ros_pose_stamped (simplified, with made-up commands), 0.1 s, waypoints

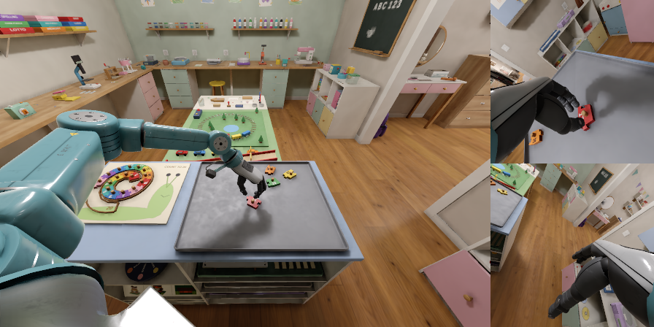R 311 -480 352, 0 0 -100, 100 0 0, 96, tips 15 -12 123, 21 106 124, 4 106 125. L 513 210 66, 0 0 -100, -33 94 0, 23, tips 15 -28 124, 24 -65 126, 6 -66 126. Base. Head 29 41. Camera 176 42 529, 66 37 -65, 49 -87 0
right_pose: {position: {x: 0.3112, y: -0.4805, z: 0.3518}, orientation: {x: 0.707, y: 0.707, z: 0.001, w: 0.000}}
right_gripper: {position: 0.0960}
right_thumb: {thumb_x: 0.0150, thumb_y: -0.0120, thumb_z: 0.1231}
right_index: {index_x: 0.0212, index_y: 0.1056, index_z: 0.1243}
right_middle: {middle_x: 0.0040, middle_y: 0.1063, middle_z: 0.1253}
left_pose: {position: {x: 0.5128, y: 0.2098, z: 0.0655}, orientation: {x: -0.168, y: 0.986, z: 0.001, w: 0.000}}
left_gripper: {position: 0.0230}
left_thumb: {thumb_x: 0.0155, thumb_y: -0.0278, thumb_z: 0.1244}
left_index: {index_x: 0.0237, index_y: -0.0655, index_z: 0.1258}
left_middle: {middle_x: 0.0063, middle_y: -0.0662, middle_z: 0.1257}
base: {forward: 0.0000, left: 0.0000, turn_left: 0.000}
head: {pan: 0.514, tilt: 0.710}

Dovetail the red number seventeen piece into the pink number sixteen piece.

right_pose: {position: {x: 0.3103, y: -0.4804, z: 0.3510}, orientation: {x: 0.707, y: 0.707, z: 0.000, w: 0.000}}
left_pose: {position: {x: 0.5122, y: 0.2048, z: 0.0595}, orientation: {x: -0.168, y: 0.986, z: 0.001, w: 0.000}}
left_gripper: {position: 0.0158}
left_thumb: {thumb_x: 0.0155, thumb_y: -0.0338, thumb_z: 0.1244}
left_index: {index_x: 0.0237, index_y: -0.0595, index_z: 0.1258}
left_middle: {middle_x: 0.0063, middle_y: -0.0602, middle_z: 0.1257}
base: {forward: 0.0000, left: 0.0001, turn_left: 0.000}
